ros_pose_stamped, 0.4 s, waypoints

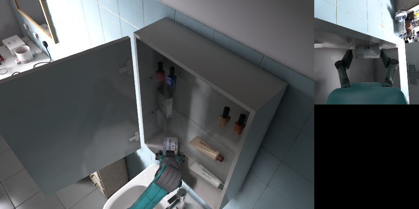R 1052 -108 1236, 58 53 -62, -68 73 0, 76. Camera 607 -542 2203, 45 51 -73, 74 -67 -1
pose: {position: {x: 1.0523, y: -0.1082, z: 1.2356}, orientation: {x: -0.328, y: 0.837, z: 0.159, w: 0.408}}
gripper: {position: 0.0760}

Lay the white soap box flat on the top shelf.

pose: {position: {x: 1.0674, y: -0.0935, z: 1.2326}, orientation: {x: -0.327, y: 0.837, z: 0.158, w: 0.409}}
